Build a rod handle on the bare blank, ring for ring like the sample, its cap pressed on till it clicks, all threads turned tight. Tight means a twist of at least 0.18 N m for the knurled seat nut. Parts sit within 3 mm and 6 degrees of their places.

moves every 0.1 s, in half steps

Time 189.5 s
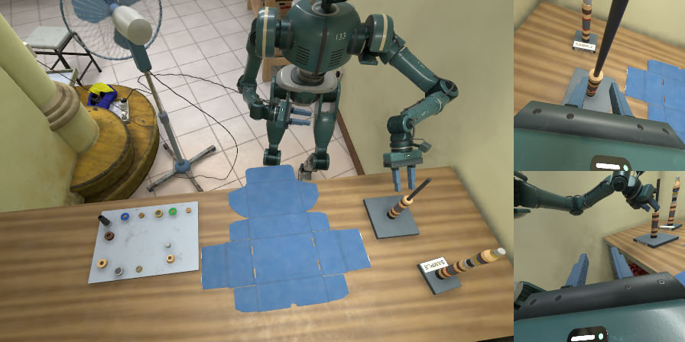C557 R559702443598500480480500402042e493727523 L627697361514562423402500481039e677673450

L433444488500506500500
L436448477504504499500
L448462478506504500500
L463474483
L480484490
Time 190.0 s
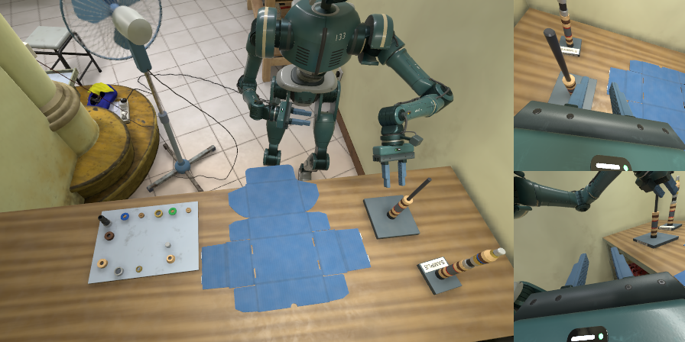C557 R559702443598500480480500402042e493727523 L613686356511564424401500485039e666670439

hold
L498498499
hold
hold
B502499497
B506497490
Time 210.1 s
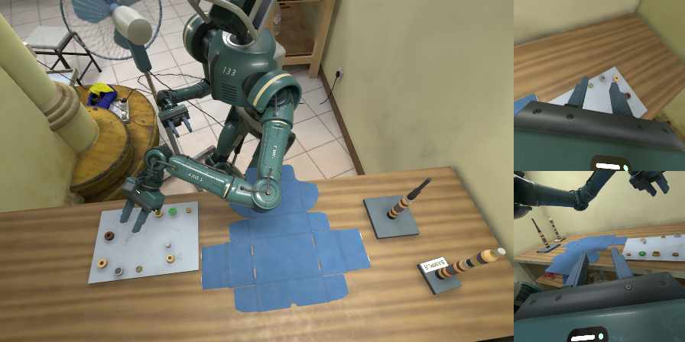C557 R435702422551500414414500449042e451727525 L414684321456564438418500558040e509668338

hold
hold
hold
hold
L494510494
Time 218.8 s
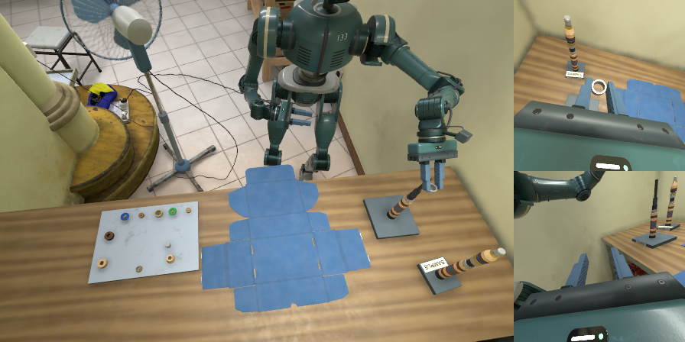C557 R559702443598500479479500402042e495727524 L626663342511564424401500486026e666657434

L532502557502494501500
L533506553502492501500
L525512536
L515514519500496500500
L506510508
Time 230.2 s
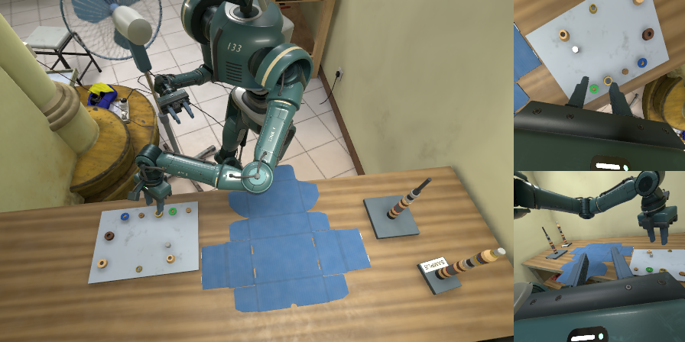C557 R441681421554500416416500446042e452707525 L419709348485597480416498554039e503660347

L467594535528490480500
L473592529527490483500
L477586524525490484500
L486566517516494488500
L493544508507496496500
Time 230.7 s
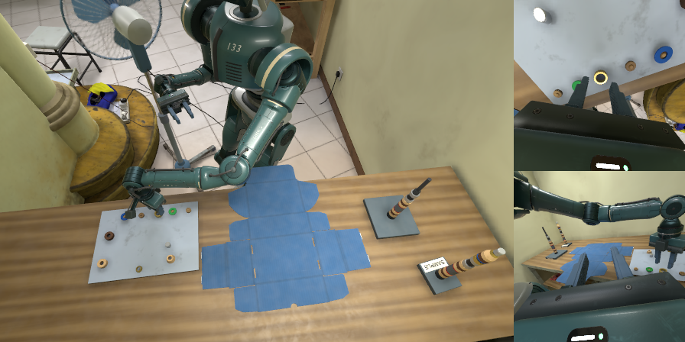C557 R440681422554500416416500446042e452707525 L413730355500600500412500548039e488667358

L498522501
hold
hold
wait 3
L502500499
hold
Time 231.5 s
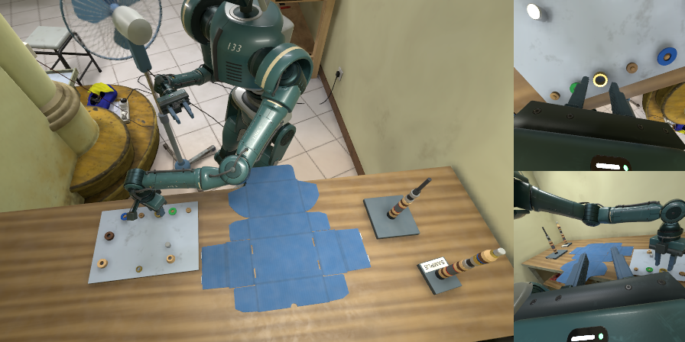C557 R440681422554500416416500446042e452707525 L413732354500600500412500547039e488668359

hold
hold
L499514503
L496528505
L497532504
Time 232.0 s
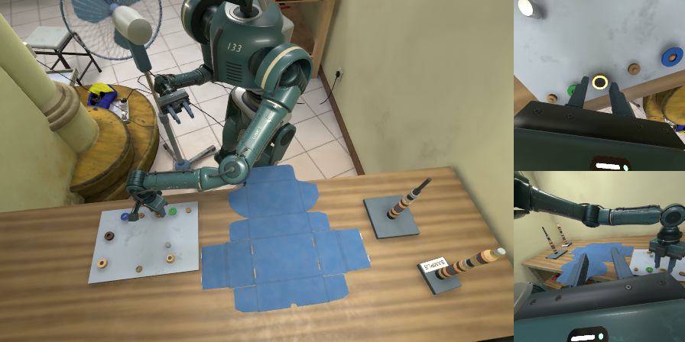C557 R441681422554500416416500446042e452707525 L413736355500600500412500547039e487669360

L498524501
hold
L500504500
hold
L500500500500500500478
hold
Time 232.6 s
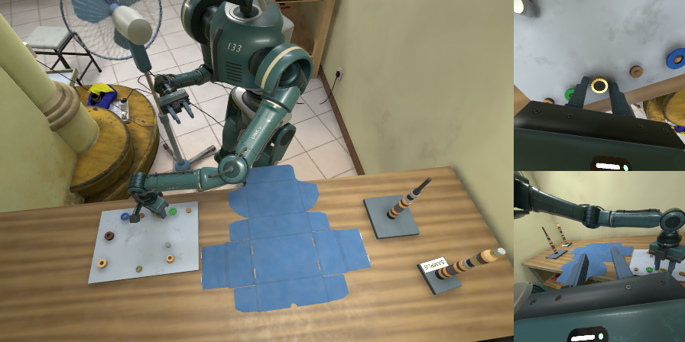C557 R441681422554500416416500446042e452707525 L413738355500600500412500547036e486670361

hold
hold
hold
hold
L500492500
L500478500
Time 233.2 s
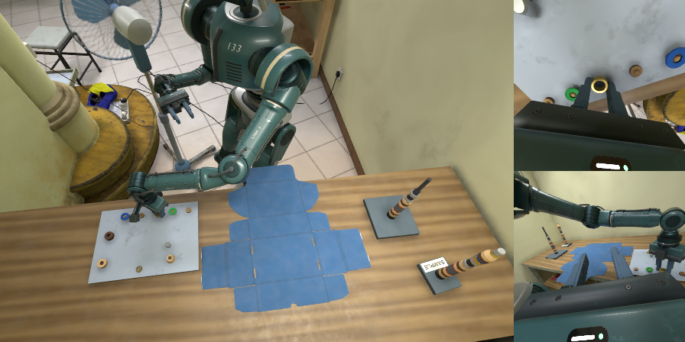C557 R440681422554500416416500446042e452707525 L413737355500600500412500547028e487670361

L499460498500494500500
L499448498500484500500
L498442497500474500500
L496442497500466500500
L495444498500464500500
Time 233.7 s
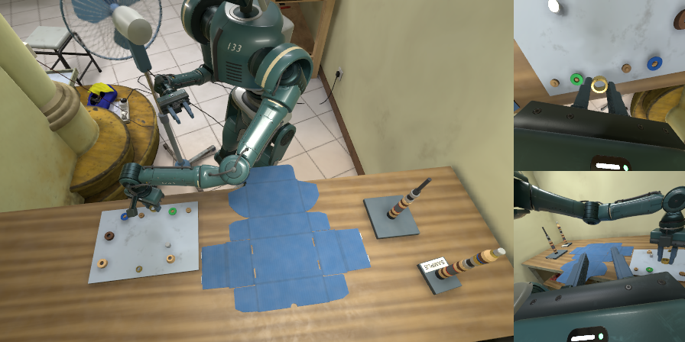C557 R441681421554500416416500446042e452707525 L412723355499600500404499528028e487666358

L495446498500464500500
L495448498500464500500
L494448497499464498500
L492446498499462498500
L492448498502464499500
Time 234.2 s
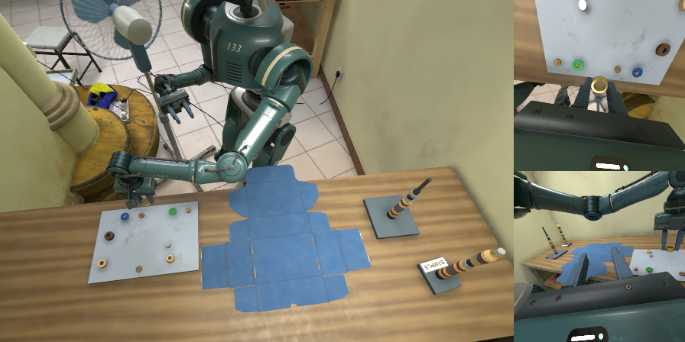C557 R440681422554500416416500446042e452707525 L410709354500600499400500494028e485662357

L492448498500464500500e493474495
L494450497500464500500
L494446497500464500500
L494446497502464499500
L491444496500464500500
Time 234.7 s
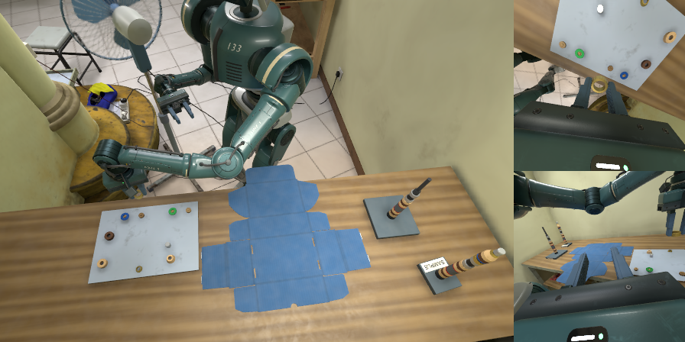C557 R441681422554500416416500446042e452707525 L408695353500600500407500462028e482656356

L489442497500464500500
L489438497500464500500
L491436496500464500500e484458500
L489432497500464500500e486442496
L488426495500464500500e486430496
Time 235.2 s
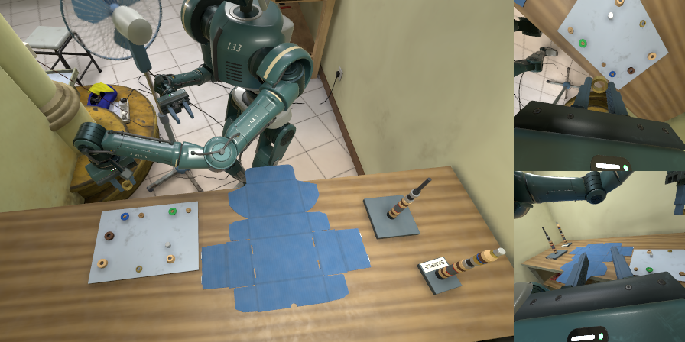C557 R441681421554500416416500446042e452707525 L406678352500600499425500434028e478645357

L485420494501468502500e484424500
L485418494501472502500e482432508
L488428495500480500500
L492448498
L495470498500498500500
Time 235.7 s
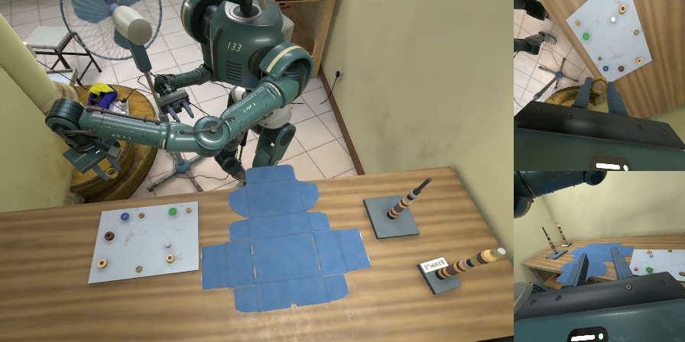C557 R440681422554500416416500446042e452706525 L403660351500600500438500421028e473630359

L497488499
hold
L500500500
hold
B499500502
B497503508
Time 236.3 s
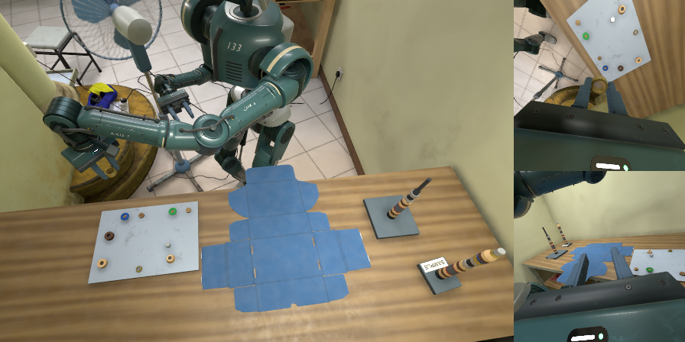C557 R441681421554500416416500446042e452706525 L403659351500600500438500421028e473629359

B494507517
B491511527
B488514537
B486516545
B483519553
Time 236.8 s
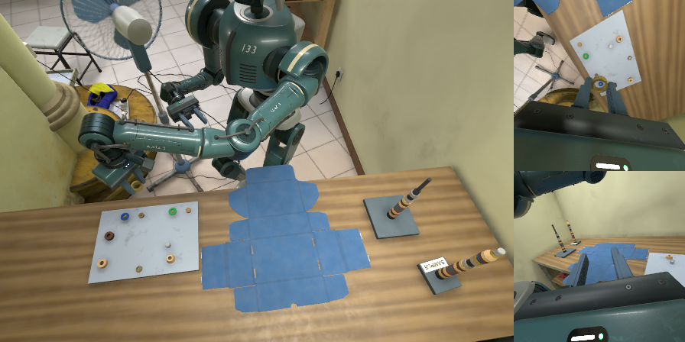C557 R456681413564500424424500436042e454706518 L427659338500600500449500414028e493629356

B480522559
B478525565
B476526571
B474527576
B473529580
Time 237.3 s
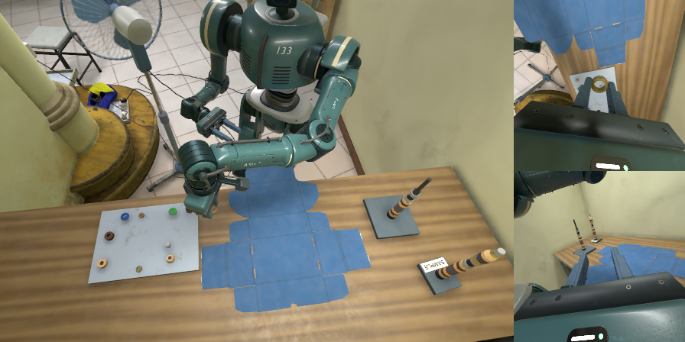C557 R490682402582500442442500418042e461706504 L481659322500600500472500404028e538629356

B472530582
B472530584
B471530585
B472530584
B472530582
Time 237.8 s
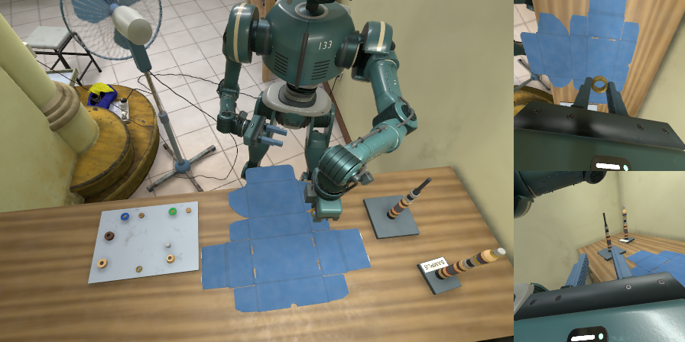C557 R532681400595500470470500405042e473706489 L548659322500600500503500400028e592629371

B473529579
B474528575
B477526570
B479524565
B481521558
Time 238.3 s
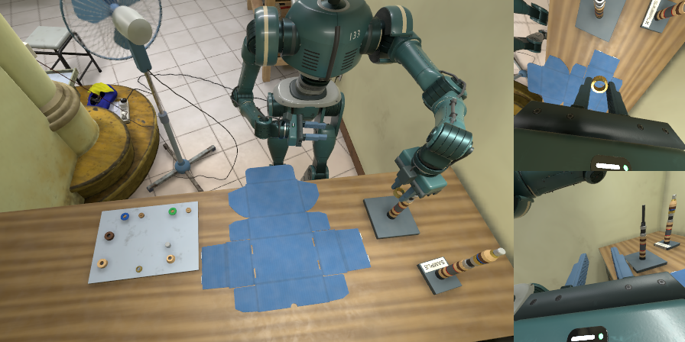C557 R567681409600500496496500400042e488706479 L603659338500600500528500404028e634629398

B483519551
B486516543
B489513534
B492509525
B495506516
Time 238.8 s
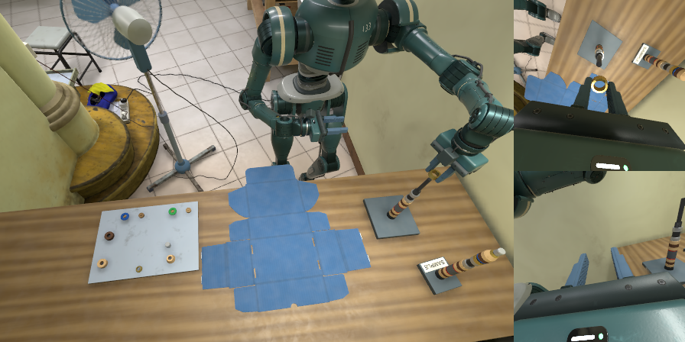C557 R584681418600500509509500400042e497706476 L628659351500600500541500409028e653629417

L498500499
hold
hold
hold
hold
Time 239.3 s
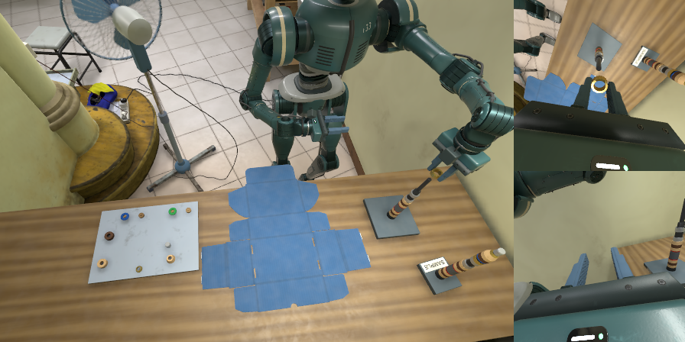C557 R584681418600500509509500400042e498706476 L629659351500600500541500409028e654629418

R507504486 L505506503500496500500
R515510467 L510512507500490500500e519506508
R525516440500502500500 L514518512500480500500e530506513
R536522420 L513520516500474500500e533500512
R543526406500504500500 L512522518502472501500e532502514
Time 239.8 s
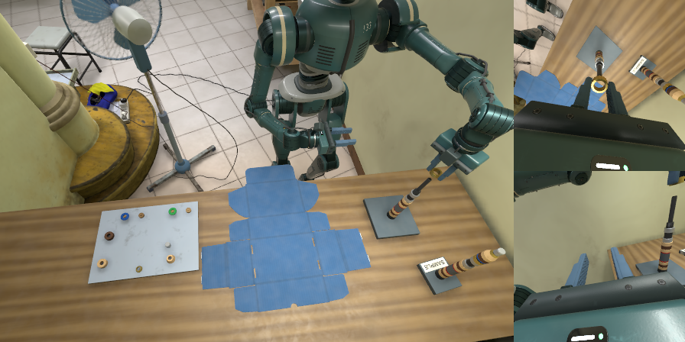C557 R589685407600500509509500400042e503708466 L631663354500600499553499415028e659630420

R544528400500506500500 L510520514502472501500e526504512
R545530398500508500500 L508518510500478500500e519510508
R547530399500508500500 L507514504500486500500
R550530399499508502500
R553528398499508502500
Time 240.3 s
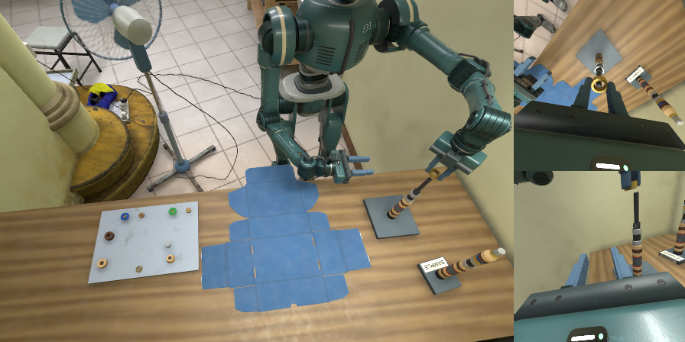C557 R601692380600499504504500400042e516705445 L633667356500600500566500425028e663632422

R556528400500510500500
R562528406502510501500e566464433
R567524417501510503500e568460437
R568520430499508502500
R557514454
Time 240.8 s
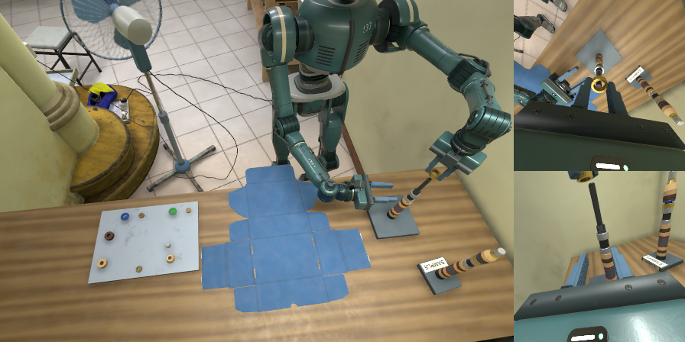C557 R619699356600500497497500400042e532695427 L634667356500600500566500425028e663632422

R541506477500504500500
R523502491
hold
hold
R500502500
R502502501 L498502499500498500500
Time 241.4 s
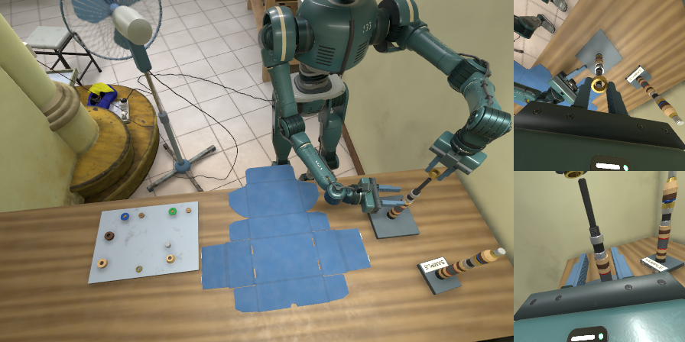C557 R623700354600500496496500400042e537692424 L633667356500600500566500425028e663632422

R510506499 L491504492500484500500
R522510500 L487510484500470500500
R534508499 L489526488500464500500
R542506499 L496546495500464500500
R539502499 L501562498500464500500
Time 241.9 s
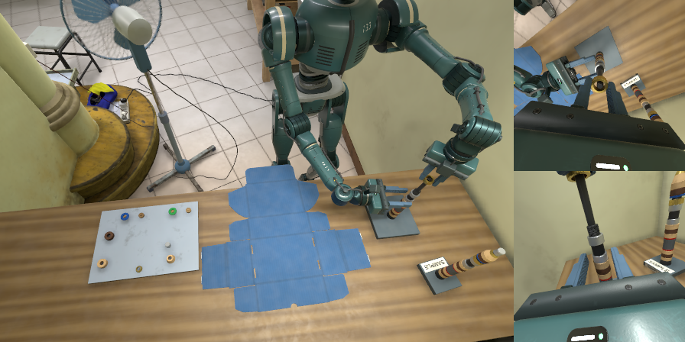C557 R631702355600500496496500400042e541689422 L631674354500600500584500445028e661634421

R527502499501502503474 L503570499500464500500
R513500499 L500558500500464500500
R503500499500500500500 L500540500498460499500
R500500500 L500518500497442501500
L500508500499422502500e503506502
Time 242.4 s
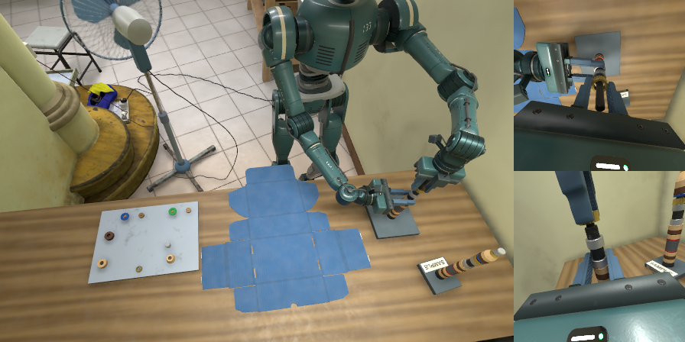C557 R634702354600500495495500400025e544687422 L631685354500600499598500479028e661642422

L500500500502410501500e497500498
L500498500502408501500
L500500500500408500500
L500500500500410500500
L500500500500410500500
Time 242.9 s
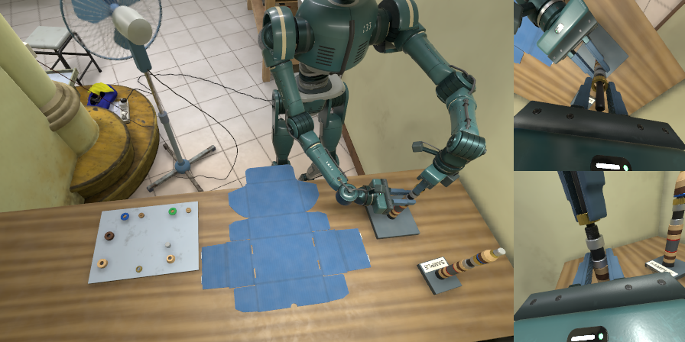C557 R634702354600500495495500400025e544687422 L632685354500600500577500564028e661643422

L500500500500410500500e500502500
L500500500500410500500
L503500499500414500500
L500502500500444500500
hold
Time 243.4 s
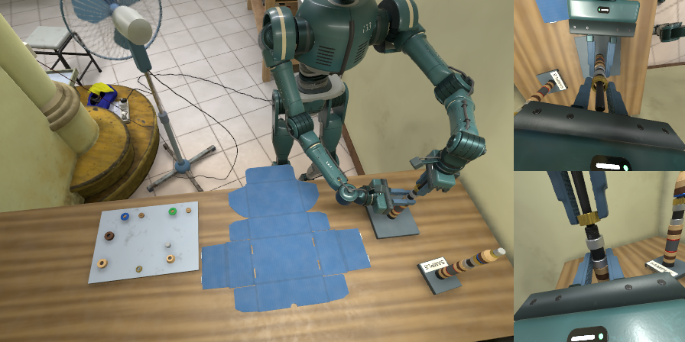C557 R634702354600500495495500400025e543687422 L632685354500600500522500598028e660645422

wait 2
L500500500500500500500
hold
L502502501
L503504502
L502508501
L500510500
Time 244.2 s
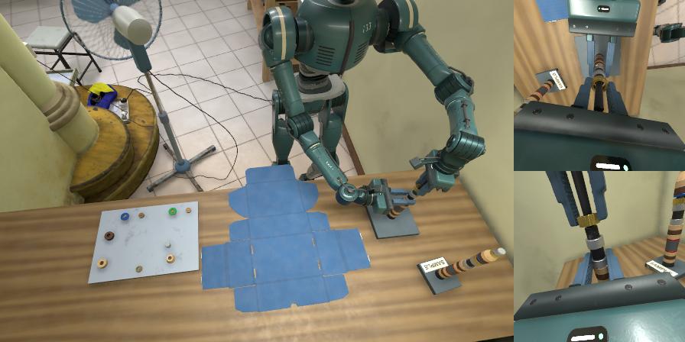C557 R634702354600500495495500400025e543687422 L632686354500600500522500598028e660645422

L500512500
L500512500
L500512500
L500512500
L500510500
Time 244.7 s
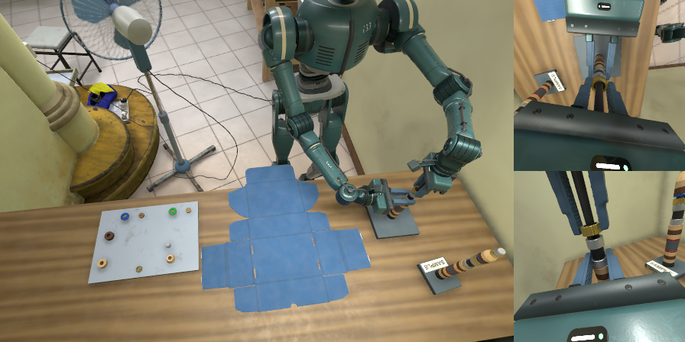C557 R634702354600500495495500400025e543687422 L632689354500600500522500598028e660647422

hold
hold
L500506500500542500500
L500506500500584500500
L500506500500604500500
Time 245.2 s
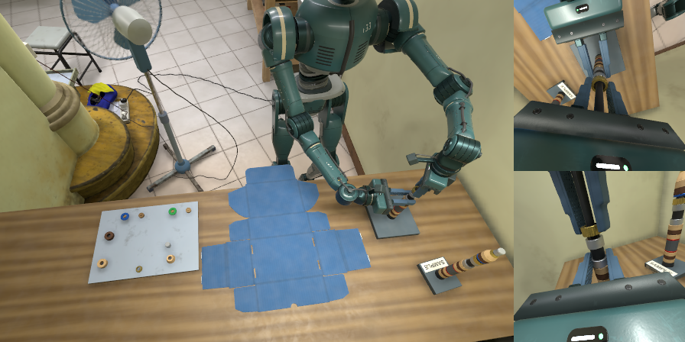C557 R634702354600500495495500400025e543687422 L632689354500600500557500582028e661647422

L499506502500606500500e506490499
L499506502500606500500
L499506502500606500500
L499506502501606498500
L499506502501608498500
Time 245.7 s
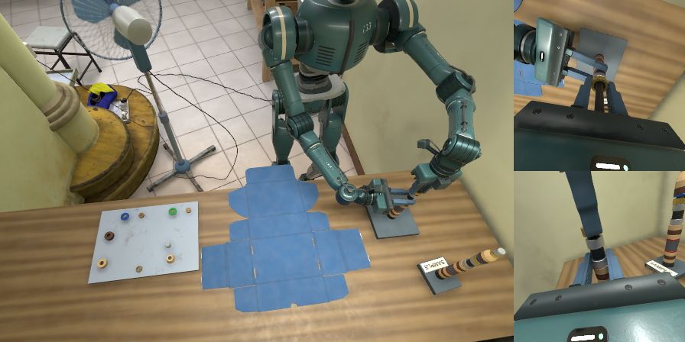C557 R634702354600500495495500400025e543687422 L632689354500600499600500502028e661644422

L499506502503606499500
L501506503502606501500e504492501
L501506503500606500500
L501506503501606498500
L502506501501608498500
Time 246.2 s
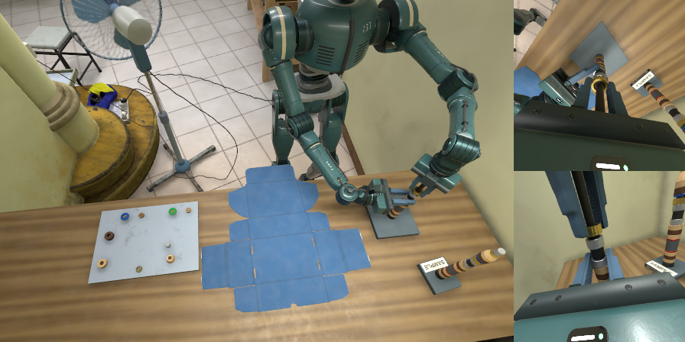C557 R634702354600500495495500400025e544687422 L631689354500600499560499420028e662643422

L502506501501608498500
L502506501501606498500e505492503
L502506501500606500500
L502506501500606500500
L502506501501606498500
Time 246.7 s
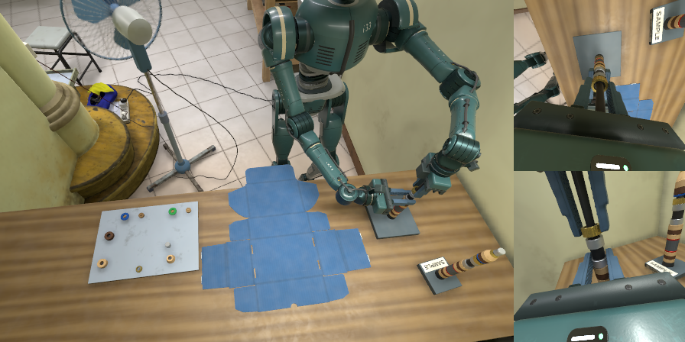C557 R634702354600500495495500400025e544687422 L631689354500600500469499405028e663641422

L503506499501606498500
L503506499500606500500
L503506499500606500500e503492499
L503506499500606500500
L501506498498606499500
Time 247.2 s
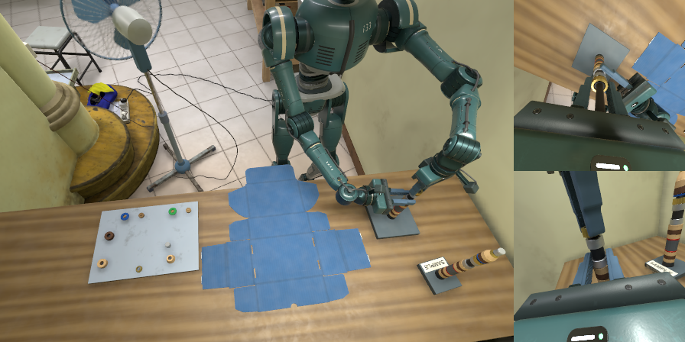C557 R634702354600500495495500400025e544687422 L632689354500600500405500470028e663639422

L501508498498600499500
L501506498500564500500
L500506500500526500500
hold
hold
L500500500
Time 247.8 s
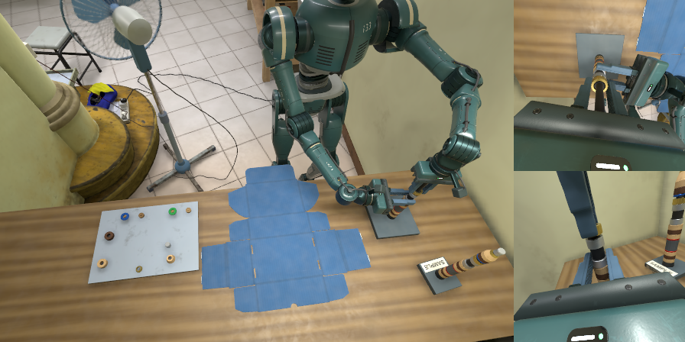C557 R634702354600500495495500400025e543687422 L632689354500600500400500508028e663639422

hold
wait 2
L500502500500500500510
L500502500500500500508
hold
hold
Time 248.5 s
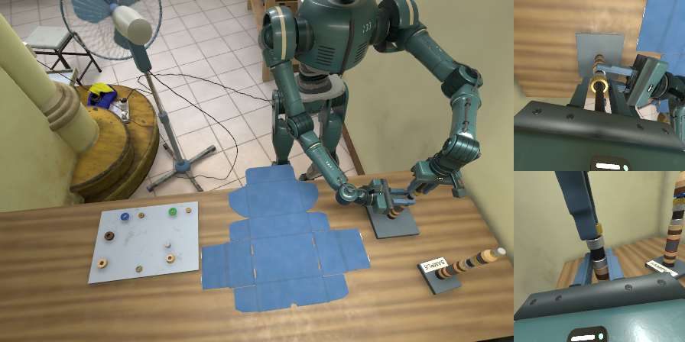C557 R634702354600500495495500400025e543687422 L632689354500600500400500508036e663639422

L501500498500496500500
L501502498500464500500
L498504499500422500500
L498504499500396500500
L500502500500392500500
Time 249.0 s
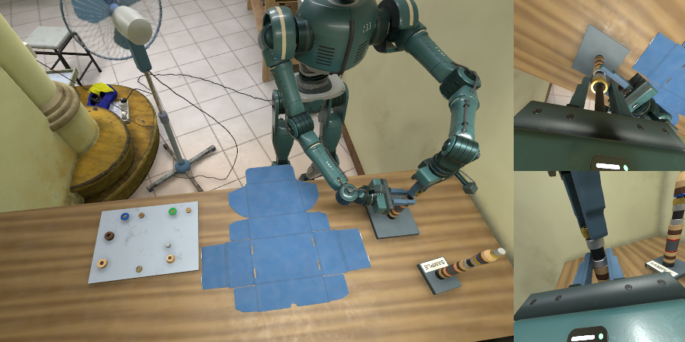C557 R634702354600500495495500400025e543687422 L632690354500600500412500453036e663641422

L500500500500390500500e498502499
L500500500500388500500
L501500498500390500500
L500500500500390500500
L500500500500390500500e498502499
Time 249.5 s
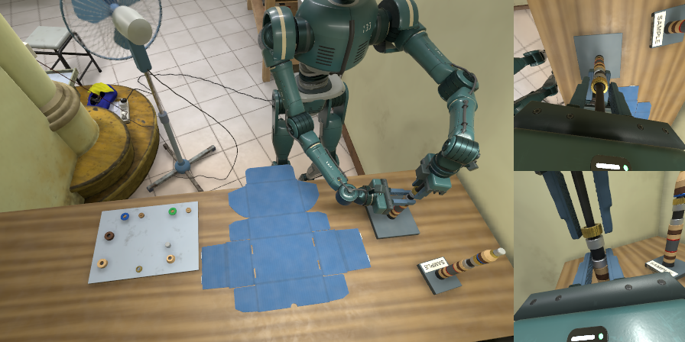C557 R634702354600500495495500400025e543687422 L632690354500600500492500400036e662642422

L500500500500390500500
L501500498500388500500
L500500500500388500500
L500500500499390502500
L500500500499390502500e500504500
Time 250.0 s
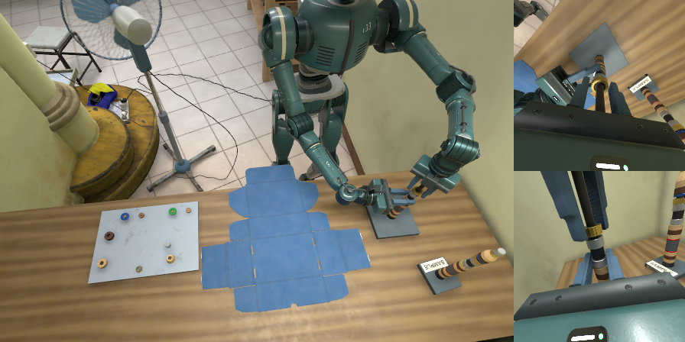C557 R634702354600500495495500400025e543687422 L632690354500600499580500440036e662644422

L500500500500390500500
L500498500500390500500
L500500500502390501500
L501500498500390500500
L500502500500390500500e498504499
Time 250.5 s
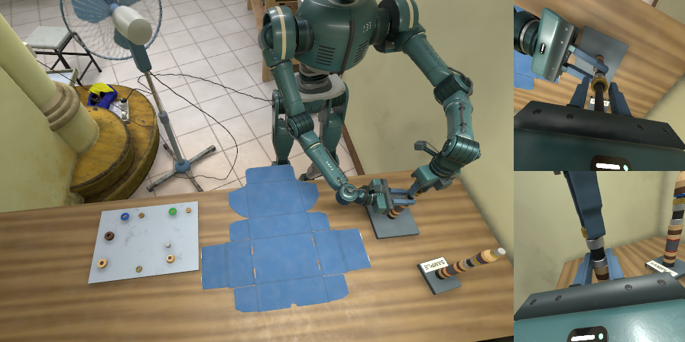C557 R634702354600500495495500400025e544687422 L632690354501600500594499535036e660646422

L500500500500390500500
L500498500499388502500
L500500500499388502500
L500500500500390500500
L500500500500390500500e494508498
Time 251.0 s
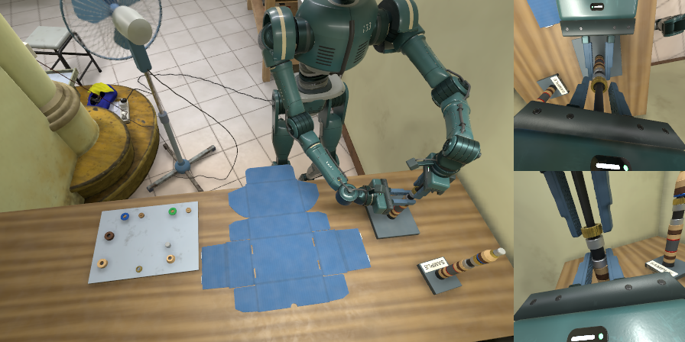C557 R634702354600500495495500400025e543687422 L632689354500600500521500598036e660648422

L500500500500390500500
L501500498500390500500
L500500500500390500500e496508499
L500500500500392500500
L500500500500424500500
